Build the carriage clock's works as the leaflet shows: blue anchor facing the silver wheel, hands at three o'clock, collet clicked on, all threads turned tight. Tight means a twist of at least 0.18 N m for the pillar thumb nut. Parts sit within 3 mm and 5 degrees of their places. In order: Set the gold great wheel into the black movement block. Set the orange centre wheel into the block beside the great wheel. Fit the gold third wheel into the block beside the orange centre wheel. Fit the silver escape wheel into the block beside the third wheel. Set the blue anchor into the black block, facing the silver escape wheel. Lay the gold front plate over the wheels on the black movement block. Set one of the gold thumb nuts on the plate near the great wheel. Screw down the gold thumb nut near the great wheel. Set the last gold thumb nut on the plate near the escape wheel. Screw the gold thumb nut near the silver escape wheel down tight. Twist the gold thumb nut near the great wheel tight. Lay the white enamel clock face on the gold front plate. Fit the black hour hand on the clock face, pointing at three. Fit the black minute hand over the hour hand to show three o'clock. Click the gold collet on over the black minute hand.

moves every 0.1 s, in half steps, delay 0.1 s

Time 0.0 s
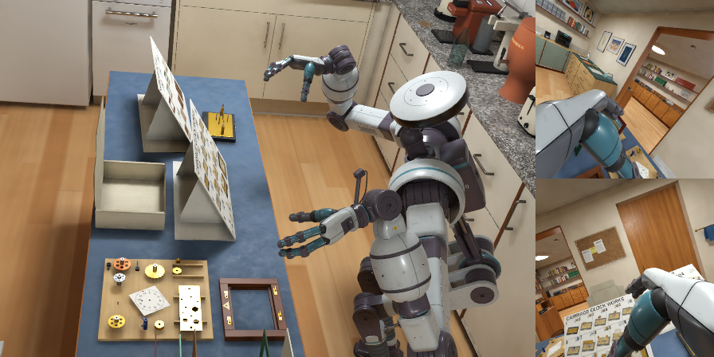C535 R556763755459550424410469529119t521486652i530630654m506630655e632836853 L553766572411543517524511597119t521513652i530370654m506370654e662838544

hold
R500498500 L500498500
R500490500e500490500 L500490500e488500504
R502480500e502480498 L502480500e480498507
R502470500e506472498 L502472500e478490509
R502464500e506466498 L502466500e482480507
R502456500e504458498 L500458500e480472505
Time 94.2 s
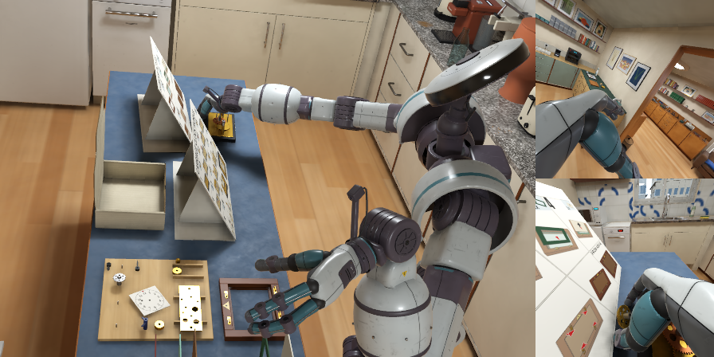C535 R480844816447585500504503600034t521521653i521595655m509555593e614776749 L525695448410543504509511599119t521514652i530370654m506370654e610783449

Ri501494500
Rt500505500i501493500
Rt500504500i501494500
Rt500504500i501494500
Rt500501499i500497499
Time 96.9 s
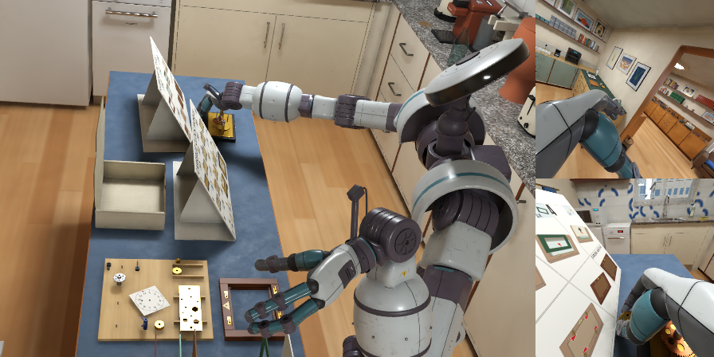C535 R480840816447585500504503600005t522539652i524573654m509555583e615775750 L525695448410543504509511599119t521514652i530370654m506370654e610783449

R500476500t499501501i500499501
R501484502t499502501i500498501
Rt500505500i501495500m500500502
Rt500505500i501494500
Rt500505500i500494500
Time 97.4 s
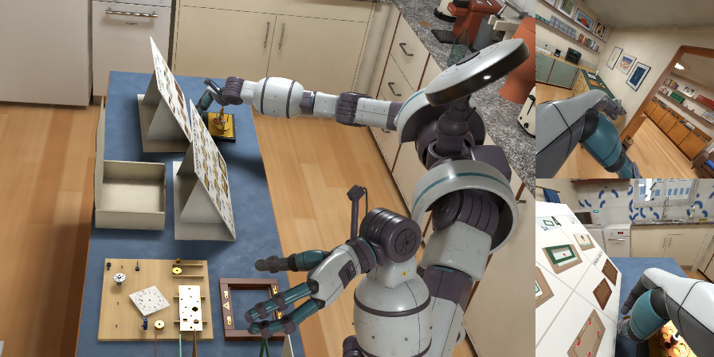C535 R480836816447585500504503600003t521540653i524572655m508555593e617773751 L525695448410543504509511599119t521514652i530370654m506370654e610783449

Rt500504500i500495500
Rt500504500i501495499
Rt500500501i500502501
Rt499485503i498521503
Rt499466503i496543502
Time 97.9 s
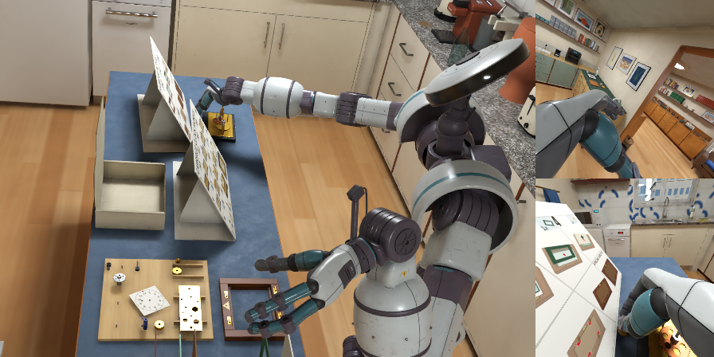C535 R480836816447585500504503600000t521546653i525566655m508554593e616773751 L525695448410543504509511599119t521514652i530370654m506370654e610783449

Rt500451499i497554497
Rt502461498i499538496
Rt501475496i500523495
Rt500486497i500510498
hold
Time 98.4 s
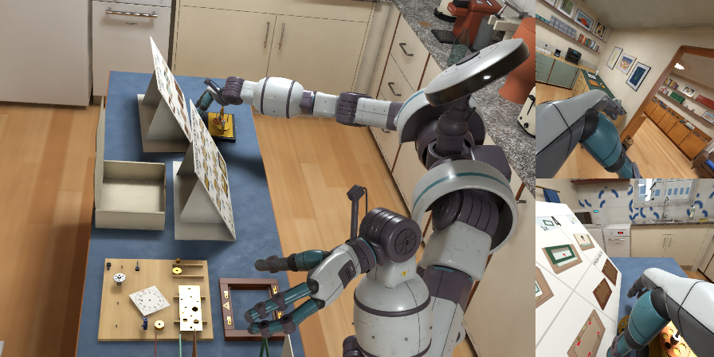C535 R480836816447585500504503600075t522494654i522624654m508554593e616773751 L525695448410543504509511599119t521514652i530370654m506370654e610783449

hold
R504502500504504502500t500506501i500498501
R509502496508508502500t500510501i500495501
R513502494512510504500t500512501i500492502
R515502493515512505500t500511500i500491501
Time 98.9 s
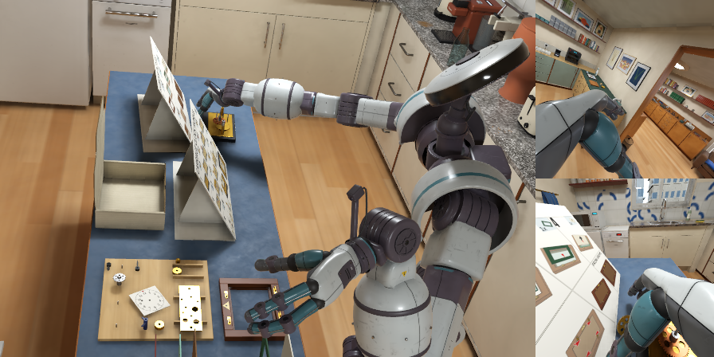C535 R481836816446584504506500600077t521493653i521627654m508554593e618774751 L525695448410543504509511599119t521514652i530370654m506370654e610783449

R516506495515514505500t500511500i500490500
R515506493515514505500t500511500i500490500
R515506493517514504500t500509499i500490500
R515506493517512504500t501510493i500490499
R513506494515512505500t502511485i500489493
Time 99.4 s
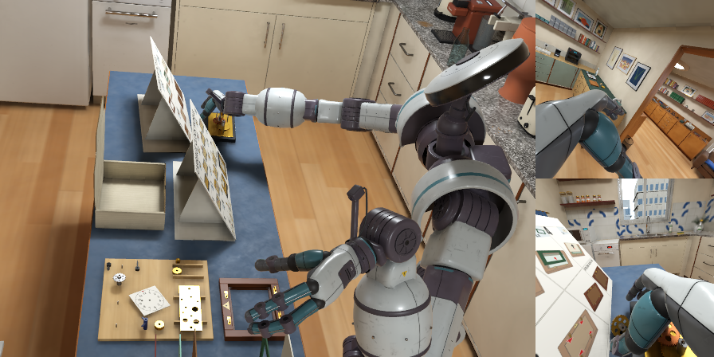C535 R485836815444580521518487597052t522510653i521611655m508554593e621778750 L525695448410543504509511599119t521514652i530370654m506370654e610783449

R509504496510510505500t502510483i501490487
R505504497t501506487i502491483
Rt501506493i503491487
R500500500502500499500t500507497i502491493
Rt500504499i501496498
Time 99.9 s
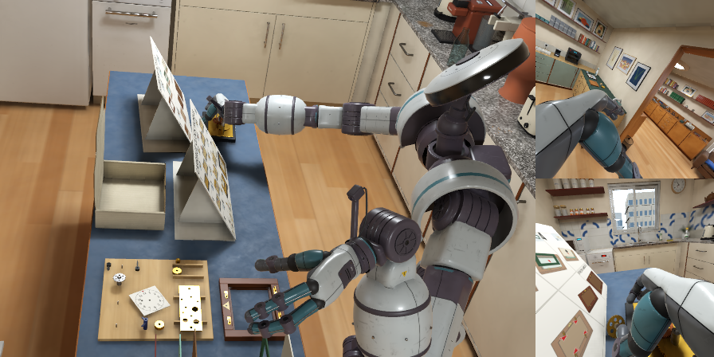C535 R487837814443576531525481595029t524524634i524592637m508554593e622781749 L525695448410543504509511599119t521514652i530370654m506370654e610783449

Rt500501500i501497500
Rt500499500i500498500
Rt500502500
Rt500501500m500500499
Rt500504499i500497499m500500496
Rt500499500i500500501m500500501
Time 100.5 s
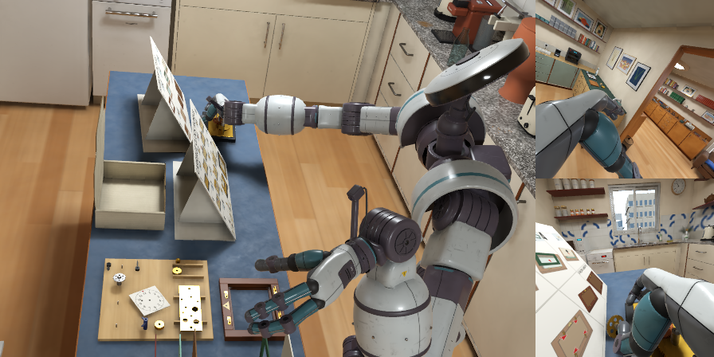C535 R487837814443576531525480595021t524529633i525586635m508554593e622781749 L525695448410543504509511599119t521514652i530370654m506370654e610783449

Rt500501500i500501500m500500501
Rm500500502
hold
hold
Rt500499500
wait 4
R498502501
R496506500
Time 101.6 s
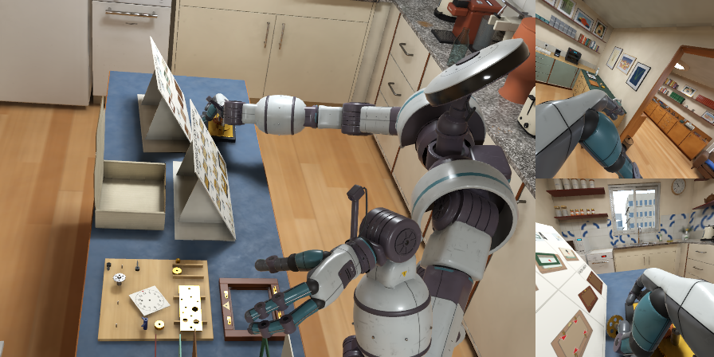C535 R487837814443576531525480595020t524530633i525586635m508554593e622781749 L525695448410543504509511599119t521514652i530370654m506370654e610783449

R496510500
R496512500
R494510502
R493510500
R493510500
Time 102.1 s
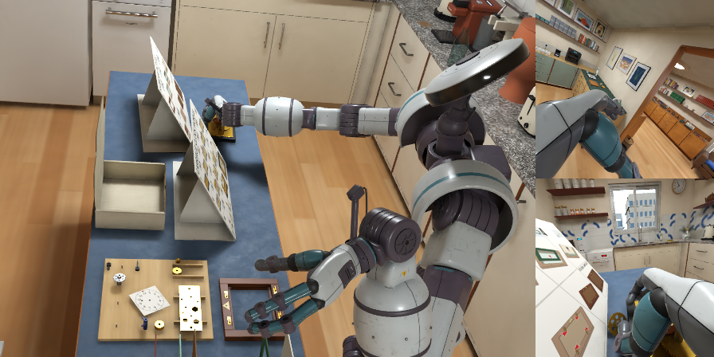C535 R486839815443576531525480595020t524530633i525586635m508554593e620782747 L525695448410543504509511599119t521514652i530370654m506370654e610783449

R493510500
R494510502
R494510502
R500500500
R502500499
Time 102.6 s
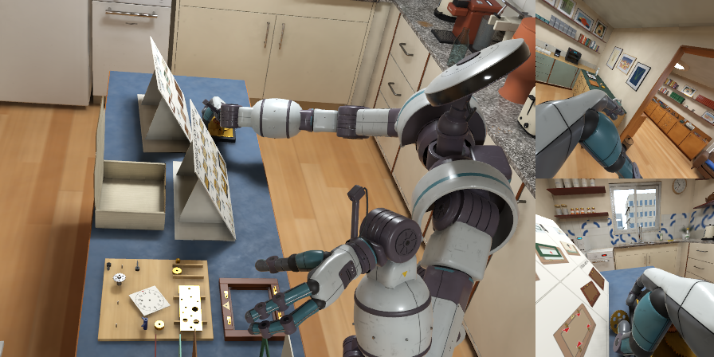C535 R485841815444577531525480595020t524530633i525586635m508554593e618783746 L525695448410543504509511599119t521514652i530370654m506370654e610783449

hold
R500502500
hold
hold
hold
R500502500498502494500
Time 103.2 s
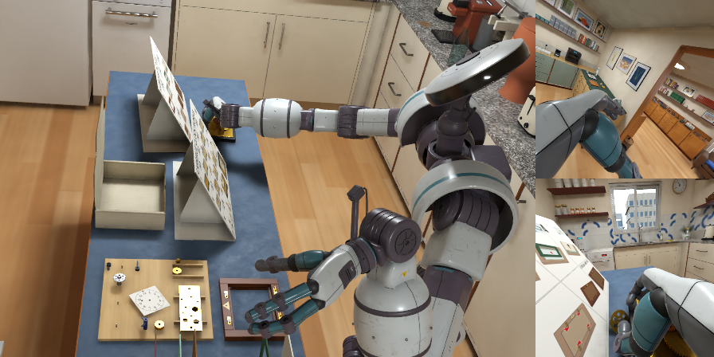C535 R485841814444577531525480595020t524530633i525586635m508554593e618783746 L525695448410543504509511599119t521514652i530370654m506370654e610783449

R499500498497504488500
R496496500494504480500
R496496500492506472500
R496494500493506471500
R496500498495504477500
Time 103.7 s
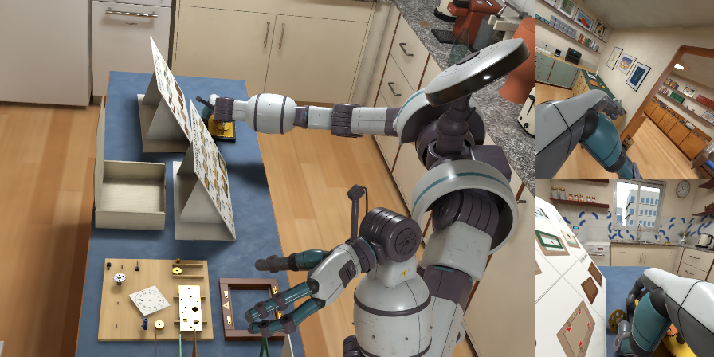C535 R485841815458586529525480595020t524530633i525586635m508554593e613781745 L525695448410543504509511599119t521514652i530370654m506370654e610783449

R496504500497502488500
R494506502
R495510503
R495510503
R495510503
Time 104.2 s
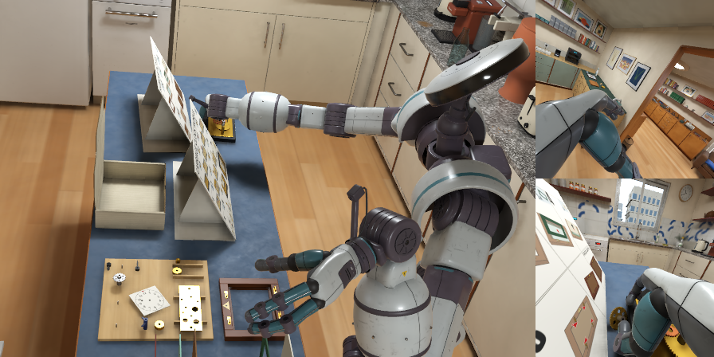C535 R484843815465590528524480595020t524530633i525586635m508554593e606781742 L525695448410543504509511599119t521514652i530370654m506370654e610783449

R494508506
R497506507
R500506507
R503504508
R504500507
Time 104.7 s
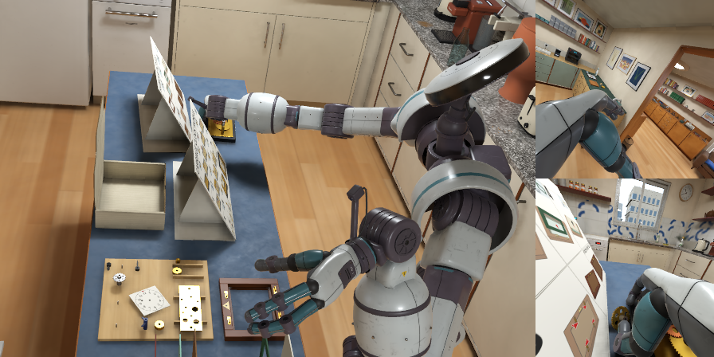C535 R483844816465590528524480595020t524530633i525586635m508554593e604781741 L525695448410543504509511599119t521514652i530370654m506370654e610783449

R504500507
R503500505
R503500505
R503500505
R504502507
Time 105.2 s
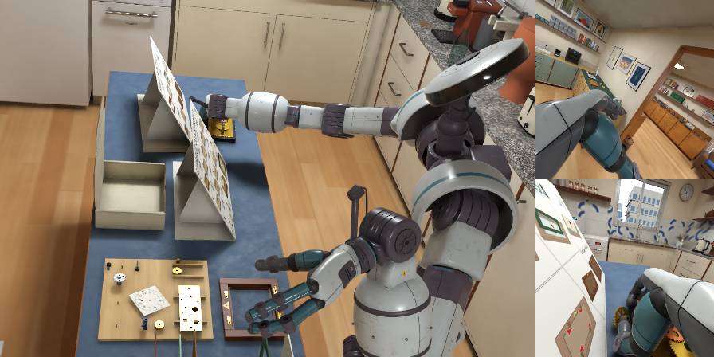C535 R484844818465589528524480595020t524530633i525586635m508554593e605781741 L525695448410543504509511599119t521514652i530370654m506370654e610783449

R504500507
R504500507
R503500505
R503502505
R503502505
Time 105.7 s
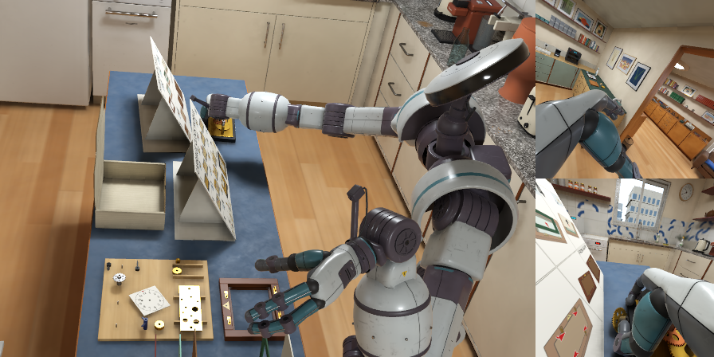C535 R485845819465589528524480595020t524530633i525586635m508554593e605780742 L525695448410543504509511599119t521514652i530370654m506370654e610783449

R502500506
hold
R500500500
R501500497501500497500
hold
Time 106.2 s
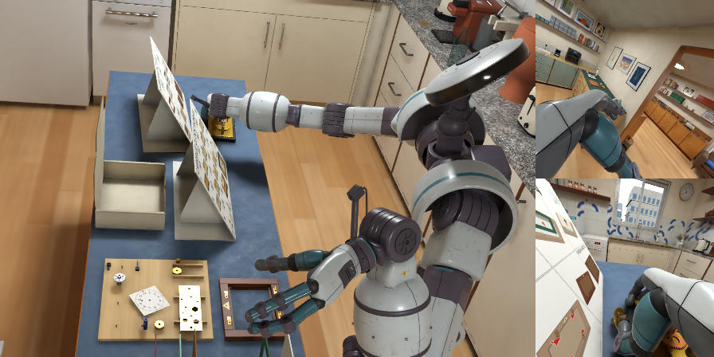C535 R485845820465590528524480595020t524530633i525586635m508554593e605780742 L525695448410543504509511599119t521514652i530370654m506370654e610783449

R498500501500500500500
R500502500
hold
hold
hold
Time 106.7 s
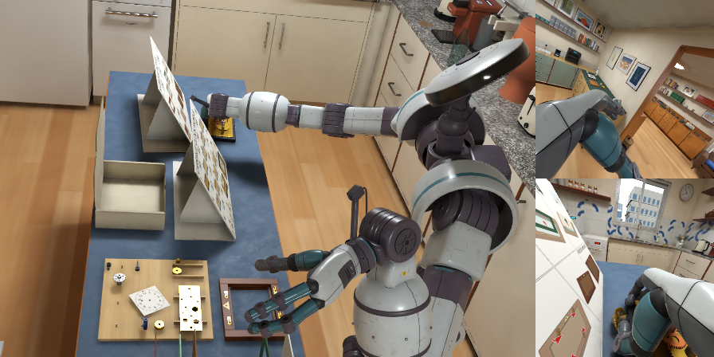C535 R485845820466590528524479595020t524530633i525586635m508554593e605780742 L525695448410543504509511599119t521514652i530370654m506370654e610783449

Rt500503500i500497500
R499502498t500506500i501494500
R498502497t500510500i501491500
R498502497t500500499i500499500
R498502497t500501499i500499499m500500497
R498504497t500501499i500499499m500499496
R496504498t500497501i500500501m500500501
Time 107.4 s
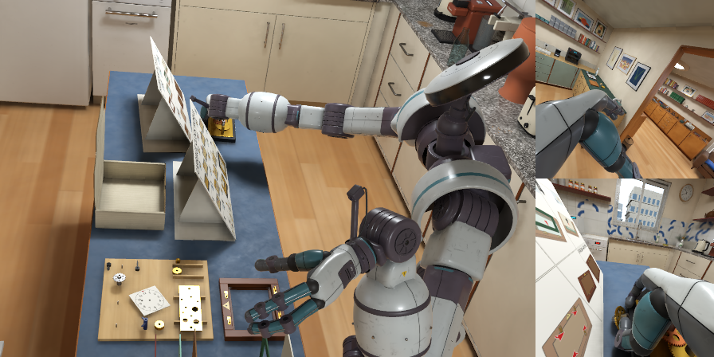C535 R485845819466590528524479595012t524535632i526581635m508554592e605781741 L525695448410543504509511599119t521514652i530370654m506370654e610783449

R496504500t500500501i500497501
R494504502t500503501i500497501
Rt500504500
R496504500t500501500i500499500
R495506503t500500499i500497498m500500499
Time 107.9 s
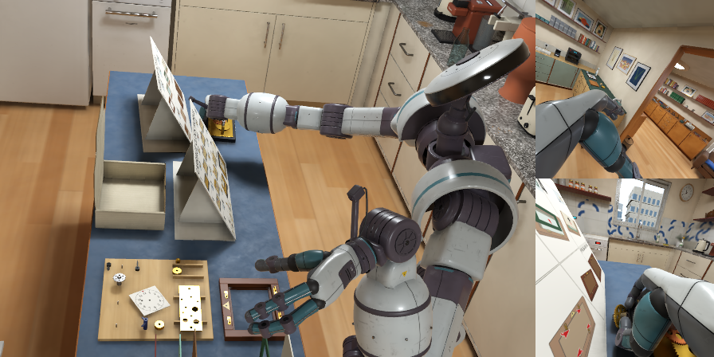C535 R484846819466590528524479595008t524538633i526578636m508554593e603781740 L525695448410543504509511599119t521514652i530370654m506370654e610783449

Rt501502499i501495498m500500496
hold
Rm500500496
Rt500503499i501495498m500500496
Rt500503500m500500496
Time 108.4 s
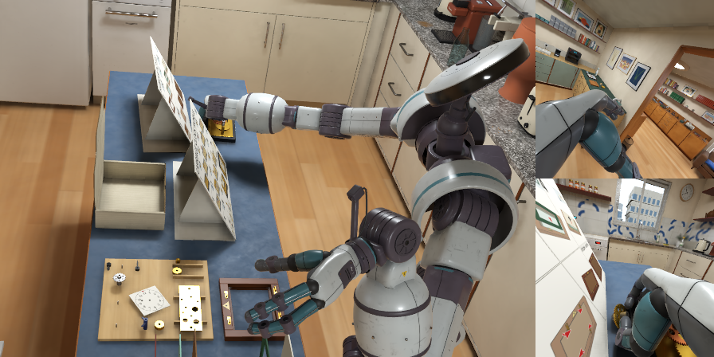C535 R483846820466590528524479595008t524538632i526577635m508554589e602781740 L525695448410543504509511599119t521514652i530370654m506370654e610783449

Rt500504499i501494497m500500496
R497500499t500502500i500496498m500500496
Rt501501500m500500496
Rt500502500i500498500m500501497
Rt500503500i500498500m500501498
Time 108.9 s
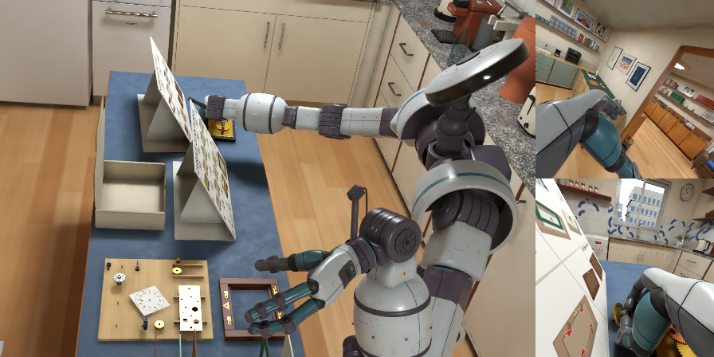C535 R483846819466590528524479595004t524540632i527573634m508554582e602781739 L525695448410543504509511599119t521514652i530370654m506370654e610783449

Rt500504499i500497500m500501498
Rt501504499i501496499
Rt501504499
Rt500502499
Rt500501500i499500500
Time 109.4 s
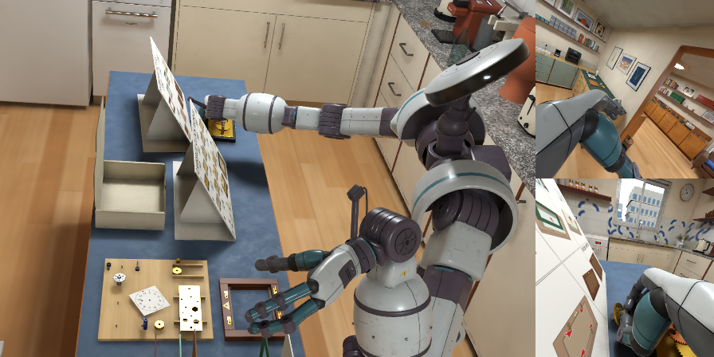C535 R483846820466590528524479595000t525543632i528571634m508556579e602781739 L525695448410543504509511599119t521514652i530370654m506370654e610783449

Rt500499500i500501500
Rt500498500i500502500
Ri500502500
hold
Ri499502500m500499503
R498502501t500500501i499503501m500500507
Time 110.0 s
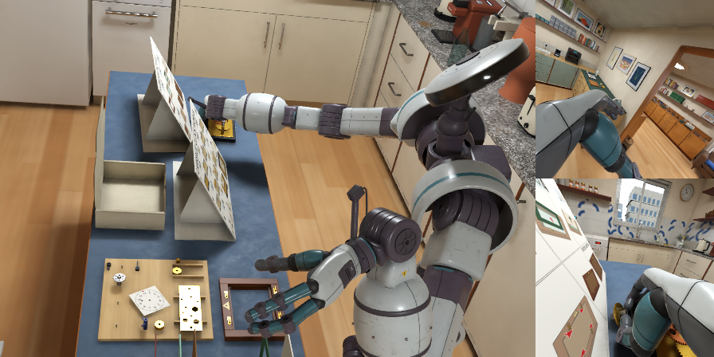C535 R483846820466590528524479595003t524541632i527573634m508556579e602781739 L525695448410543504509511599119t521514652i530370654m506370654e610783449

R497502499m500498509
R497502499t500500501m500499509
R497502499
hold
Rt500499500
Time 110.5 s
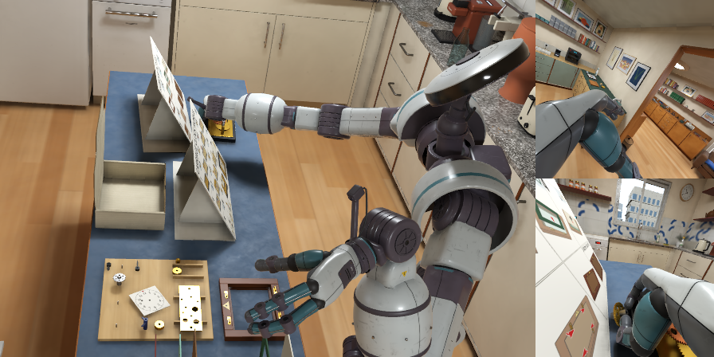C535 R483847820466590528524479595004t524541633i526576635m508554591e601781739 L525695448410543504509511599119t521514652i530370654m506370654e610783449

R500502500
hold
hold
Rm500501502
Rt500504500i500497500
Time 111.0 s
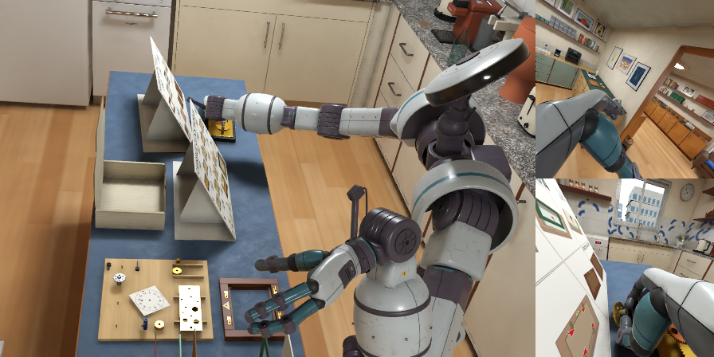C535 R482847820466590528524479595005t524540633i526576635m508554591e601781739 L525695448410543504509511599119t521514652i530370654m506370654e610783449

Rt500505500i501496500
Ri501495500
Rt500503500i501495500
Rt500499500i500499500
Rt500502498i500498498m500500497
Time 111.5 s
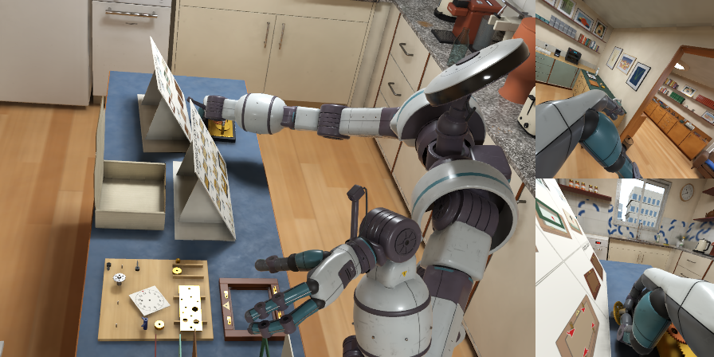C535 R482847820466590528524479595000t524544633i527572636m508555593e601781739 L525695448410543504509511599119t521514652i530370654m506370654e610783449

Rt501505497i501496497m500499496
Rt501506497i501495497
Rt501506498i501494498m500500496
Rm500500496
Rm500500496
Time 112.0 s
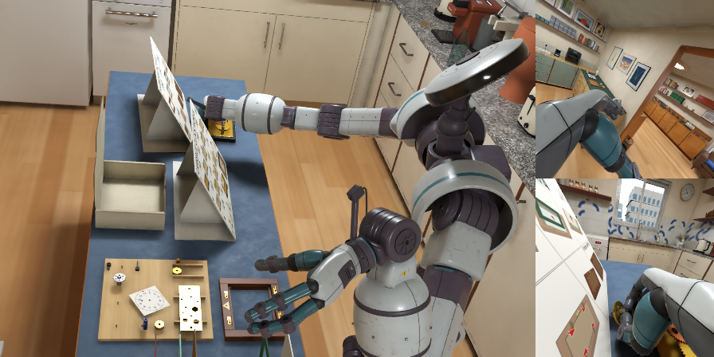C535 R482847820466590528524479595000t525547631i528569634m509554588e601781739 L525695448410543504509511599119t521514652i530370654m506370654e610783449

Rt500503500i500498500m500500496
Rt499497502i499505502m500500499
Rt499493502i498508502m500500508
Rt499490502i498510501
Rt500493501i499507501
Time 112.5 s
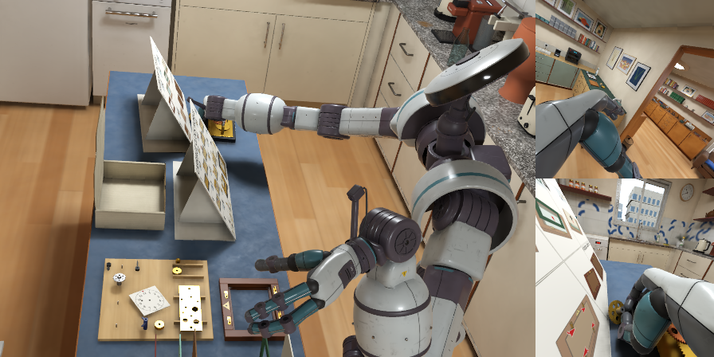C535 R482847820466590528524479595000t524545633i527572635m509554589e601781739 L525695448410543504509511599119t521514652i530370654m506370654e610783449

hold
hold
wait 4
R497498502
R496498505
R496498505
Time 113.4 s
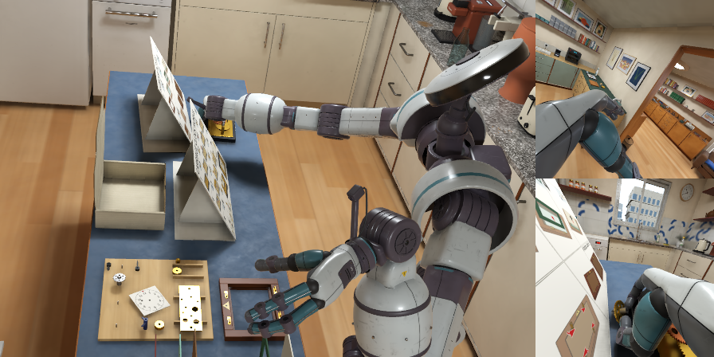C535 R482847820466590528524479595006t524539633i526577636m509554592e600781739 L525695448410543504509511599119t521514652i530370654m506370654e610783449

R496500505
hold
hold
hold
R498498501
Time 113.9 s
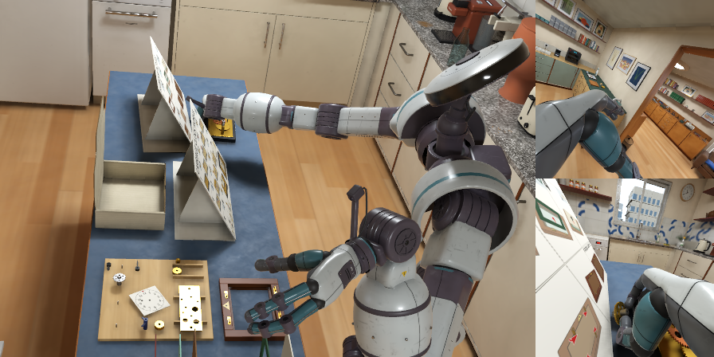C535 R481846821466590528524479595006t524539633i526577636m509554592e599780738 L525695448410543504509511599119t521514652i530370654m506370654e610783449

R497496502
R497496499
hold
R500500500
hold
Rt500503500i500498500
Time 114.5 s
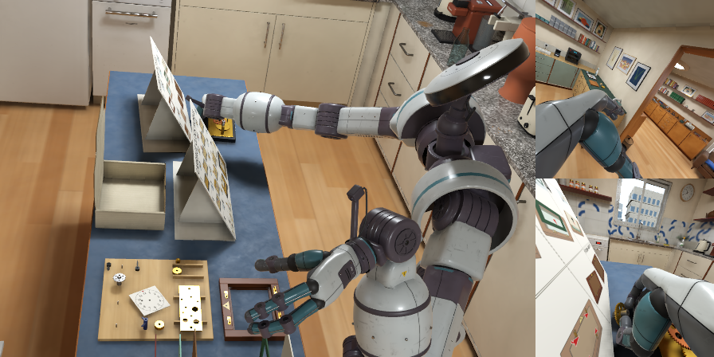C535 R481846821466590528524479595006t524539633i526577636m509554592e599780738 L525695448410543504509511599119t521514652i530370654m506370654e610783449

Rt500507500i501495500
Rt500506500i501495500
Ri501495500
R498502501t500499499i500499499
R498502501t500501498i500497498m500500498
